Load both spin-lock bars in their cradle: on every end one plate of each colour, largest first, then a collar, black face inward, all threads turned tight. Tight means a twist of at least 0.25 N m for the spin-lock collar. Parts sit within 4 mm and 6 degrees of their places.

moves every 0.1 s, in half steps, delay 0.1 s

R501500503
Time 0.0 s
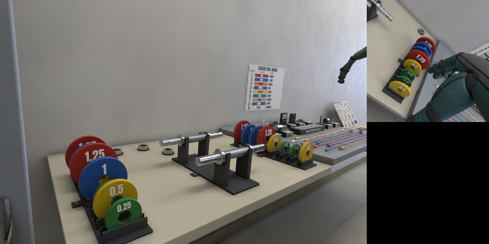C510 R632490414500600500451500587081t513490603i518589604m503590605e664460318

B503501501
B512504503
B524509506
R494502506 B535513509
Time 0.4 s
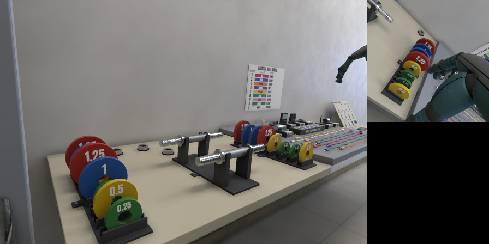C510 R630490416500600500451499587081t513490603i518589604m503590605e662460319

B545517512
B552520515
B557522516
B561523516
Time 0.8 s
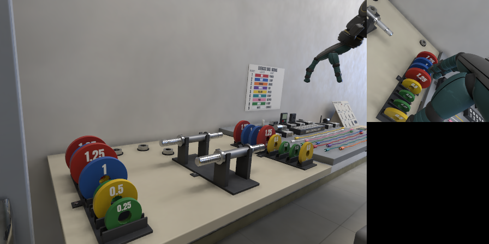C510 R609490428500600500447500585081t513490603i518589604m503590605e647460332

B561523516
B559522516
B554520515
B547518513
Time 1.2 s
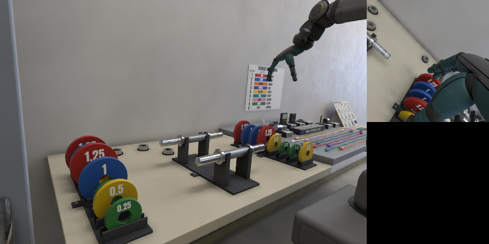C510 R580490444500600500443500582081t513490603i518589604m503590605e620460351

B538515510
B527510507
B515505504
hold
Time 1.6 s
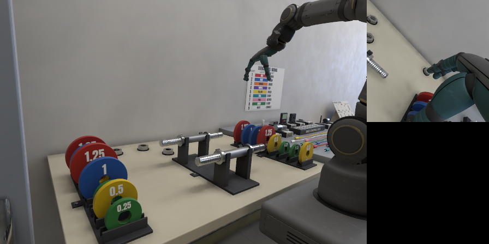C510 R566491451500600500441500581081t513490603i518589604m503590605e609460359

hold
hold
hold
hold
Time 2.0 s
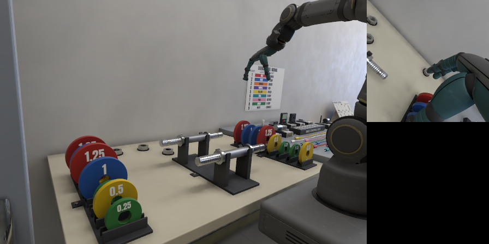C510 R567490450500600500441500581081t513490603i518589604m503590605e609460359

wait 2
R500510503e500510500
R500526503e500526500
R499542502e500542500
R499548502e500550500
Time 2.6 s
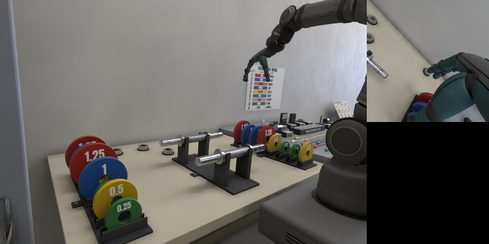C510 R567492450500600500441500581081t513490603i518589604m503590605e610462359

R499546502e500548500
R502532501e500534500
R502514501
hold
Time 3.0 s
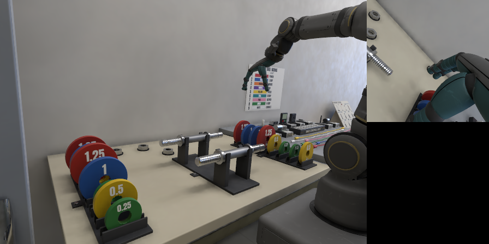C510 R567501450500600500441500581081t513490603i518589604m503590605e610471359

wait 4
Ri501500500
Rm501500500
Ri502500500m502500500
hold
hold
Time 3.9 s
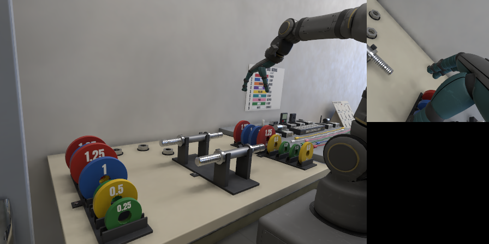C510 R567501450500600500441500581081t513490603i520589604m505590605e610471359

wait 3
R506506509t500504501i500495501m500495500
R511514515502500501500t500507501i500492501m500492500
R515518521503500502500t500510501m500490500
R516518522t500509500i500493500m500494500
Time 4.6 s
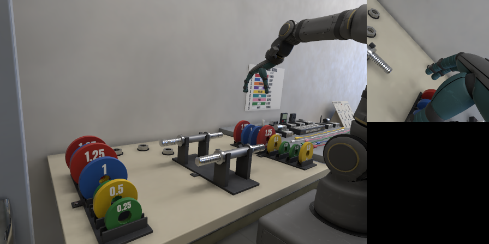C510 R569502452499600501441499581073t513496605i520582605m505583605e610471359

R515518521503500502500t500507500m500495500
R516518522t500506500i500493500m500493500
R515518521503500502500t500506500i500490500m500488500
R515516521t500508500i500488500m500488500
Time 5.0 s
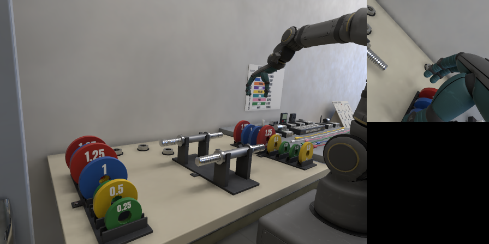C510 R571505455498600503441497581060t513503604i520576605m505576605e610471360

R515516521503500502500t500512500i500488500m500488500
R514516518t500512500i500489500m500489500
R516516519503500502500t500511500i500490500m500490500
R516518522503500502500t500509500i500495500m500495500
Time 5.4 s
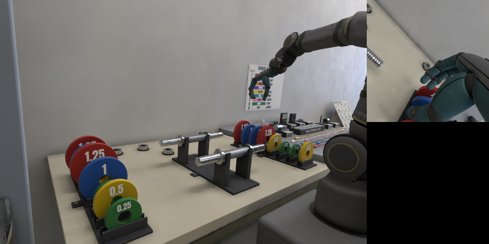C510 R574509459497600504441494581031t513516605i520560605m505560605e609470362

R524528532505500504500t500503500i500496500m500496500
R534540545505500504500t500503500
R552558565508500506500t500502499i500497499m500497499
R566574583510500507500t501510497i500494498m500494498
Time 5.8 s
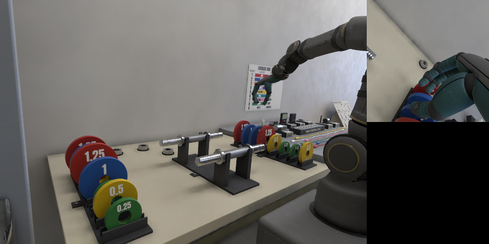C510 R578514465495600507441491580023t513521605i520556605m505557605e609470364

R575586594511500508500t500501500i501500500m501500500
R576586592513500509500i500502501m500501501
R566572580513502507500i500503501m500503501
R551554562511502505500
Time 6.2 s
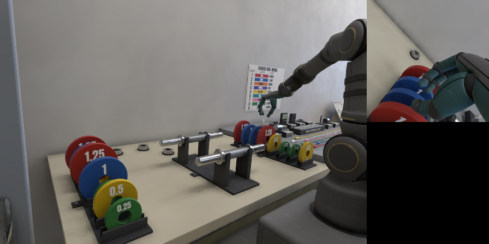C510 R593530483489598514442482579020t513523604i520556605m505556605e603471382

R530532537
hold
hold
hold
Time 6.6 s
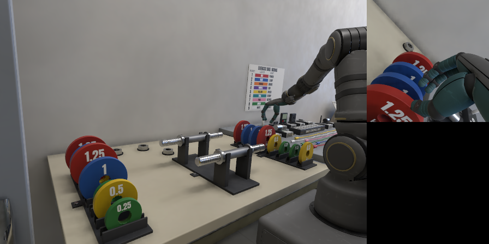C510 R597534487487598517442479579021t513522604i520556605m505556605e602472388

hold
hold
R499500502
R498500503
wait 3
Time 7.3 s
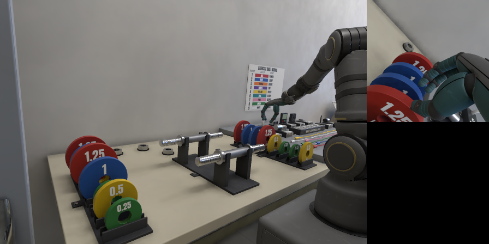C510 R596534488487598517442479579021t513522604i520556605m505556605e602472388

R500522500
R500544500
R500562500
R502566501
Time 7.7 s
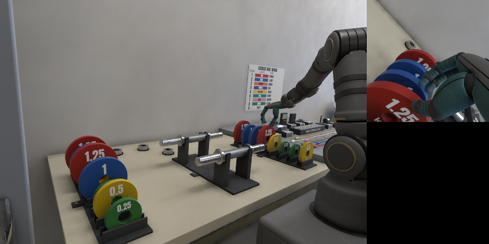C510 R596539488487598517442479579021t513522604i520556605m505556605e602473389

R502568501
R502562501
R500540500
R500518500
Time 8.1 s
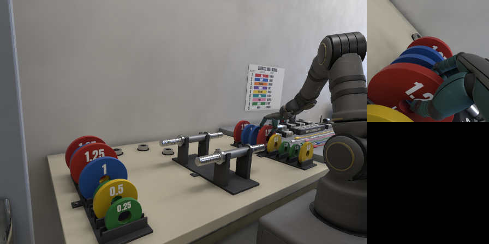C510 R596551488487598517442479579021t513522604i520556605m505556605e601474394

hold
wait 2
Rt500506500i500495500m500495500
hold
Rm500495500
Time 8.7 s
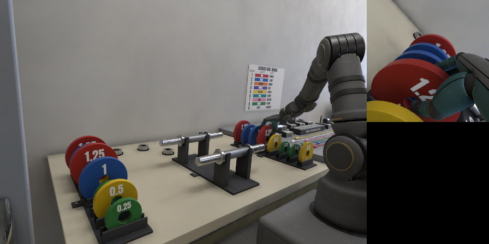C510 R596552488487598517442479579020t513523605i520555605m505555605e601475395

Rt500499500i500495500m500495500
Rt500499500i500495500m500495500
Ri500495500m500495500
Rt500503499i500499499m500499499
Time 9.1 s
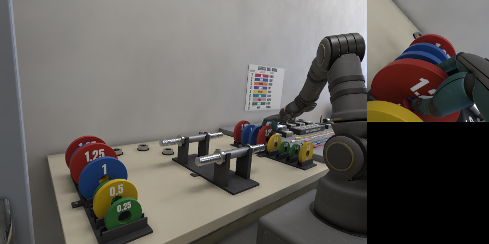C510 R596552488487598517442479579012t513524605i520549606m505549606e601475395

Rt501515496i499495498m500496497
Rt503525491i498491496m499491495
Rt504530487i497486494m499487493
Rm499487493
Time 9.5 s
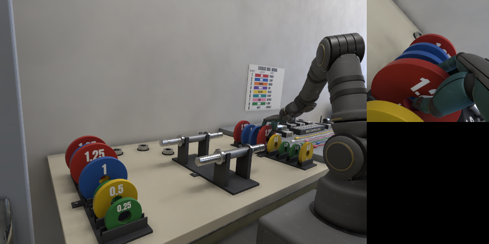C510 R596552488487598517442479579008t513528604i520548605m505548605e601475395

Ri497486494m499486493
R500496500
R500492500
R500486500502500501500
R500482500503500502500
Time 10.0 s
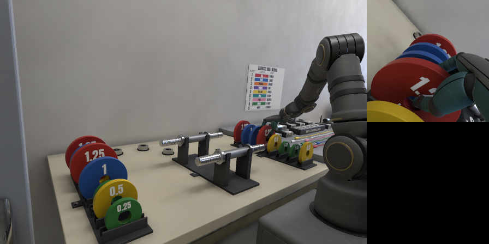C510 R596552488487598517442479579007t513528604i520548605m507548605e601475395

R501480498
R501482498
R501488498502500501500
hold
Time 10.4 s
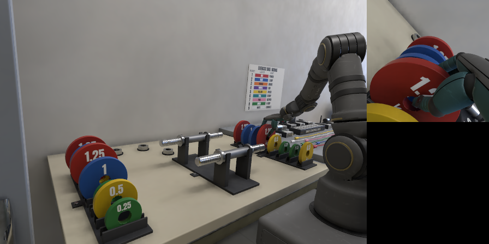C510 R596551488486597519443477579007t513528604i520548605m507548605e601474394

R501484498
hold
hold
hold
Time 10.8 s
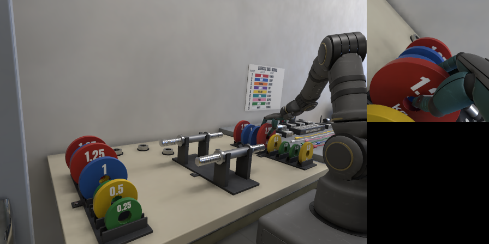C510 R596550488486597519443476578007t513528604i520548605m507548605e601474393

R500474497
R496458492502496501500
R478454476503484502500
R459468458502468501500
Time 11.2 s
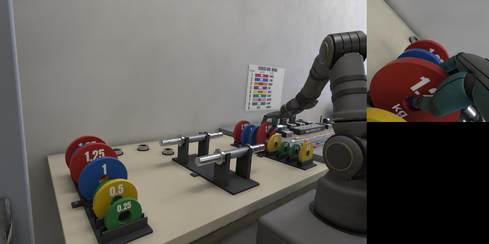C510 R596547488485597519442476578007t513528604i520548605m507548605e602473392

R439482441500454500500
R430492429500448500500
R432496421499444502500
R440496419499444502500
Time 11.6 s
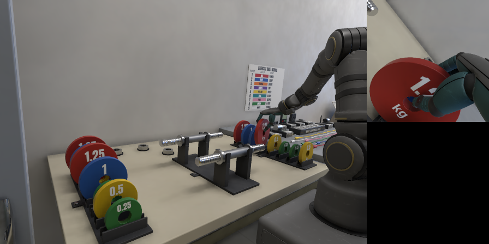C510 R585544477480597516423475558007t514528604i520548605m507547605e603472386

R460496426499442502500
R474496434500442500500
R487496439500442500500
R495496439498442499500
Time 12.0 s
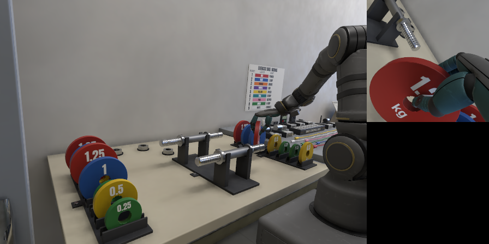C510 R578544465476597509409474532007t514528604i520548605m507547605e603472386

R500496436497442500500
R503496435497440500500
R503494435497440500500
R501494437499440502500
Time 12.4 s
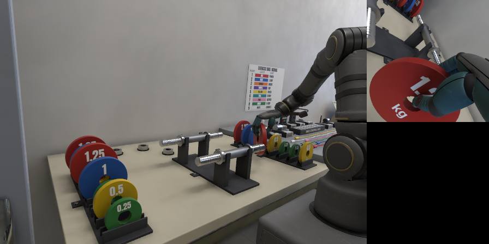C510 R577545451475597498404475493007t514528604i520547605m507547605e602472388

R501494437499442502500
R501496437500442500500
R501496437498444499500i497488495m497486492
R502496442498448499500
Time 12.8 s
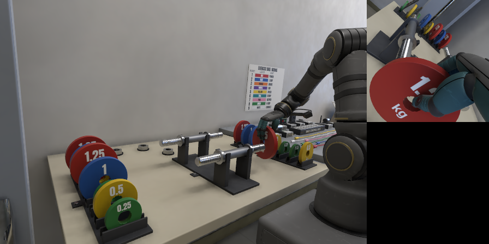C510 R577545441476597491411474463007t514528604i520547605m507547605e602472388

R501494461497466500500
Ri498487494m500488493
hold
R500494500500498500500
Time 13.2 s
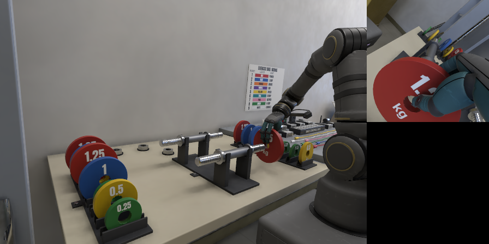C510 R577545433479597485422474443007t514527605i518548605m506546605e601472388

hold
Rt501529487m497487493
hold
hold
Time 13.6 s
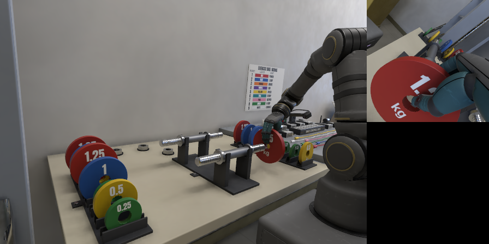C510 R577545433479597484422474443007t514527605i518548605m503546605e601472388

R503492500t500529486m503492495
hold
hold
Rt500528486m501489494
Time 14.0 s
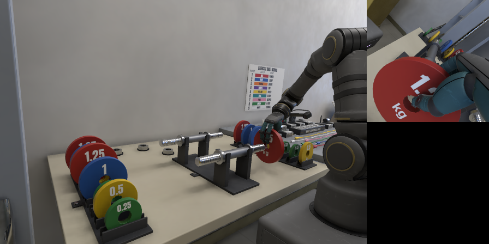C510 R577545433479597484422474443007t513528604i518548605m503547605e601472388

R502492501
hold
hold
R490492490500496500500
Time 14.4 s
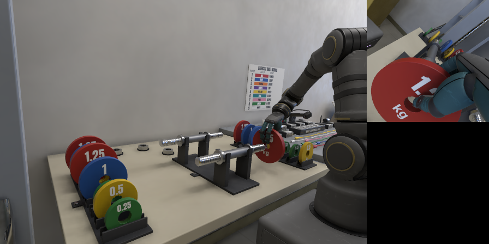C510 R577545433479597484422474443007t512528604i518548605m502547605e601472388

R480492483499490502500
R477492481
R484492488t500528487
R489492492
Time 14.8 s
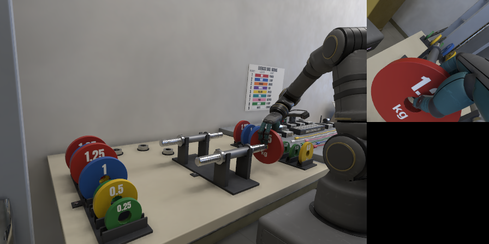C510 R575545431479596483425473440007t512528604i518548605m502547605e601472387

R492494494
R492494494
R490494493
R485494489i500490496
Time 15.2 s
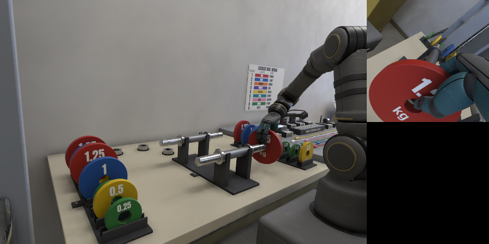C510 R573545430479596483425473440007t510527604i518546604m502547605e601472386

R485494489
R487494491
Ri499493497
hold
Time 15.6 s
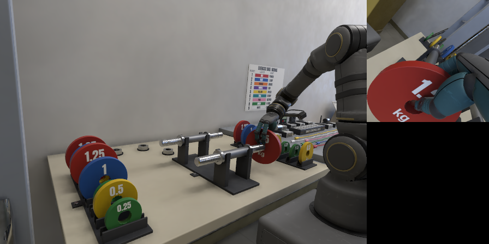C510 R571545428479596483425473440007t509526604i520545604m502546605e601471385

hold
R497496498t504525490i499495499m503491495
Rt503522492i499497499m503492496
Rt503520493i499498499m502493496
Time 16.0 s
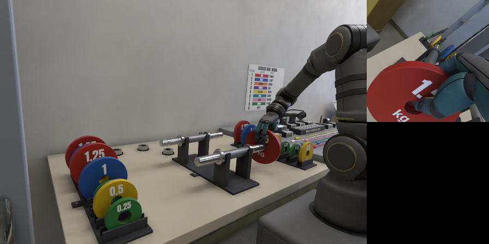C510 R571545428479596483425473440007t509526604i520545604m505547605e601471385

Rt503519494m500494497
Rt503518494i499499500
Rt503518495i500499500m500495498
Rt503517495m500496498
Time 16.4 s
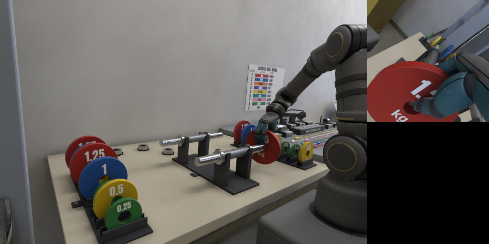C510 R571545428479596483425473440008t510525605i520545604m505546604e601471385

Ri500499500
hold
Rt502516495i499500500
R498496499t502515495i500501500m500497498
Rt502514496m500497499
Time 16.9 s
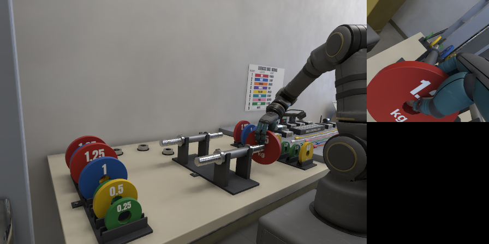C510 R571545428479596483425473440009t510525605i520546605m505547605e601471385

Rt502513496m500498499
R498496499
hold
Rt500512496
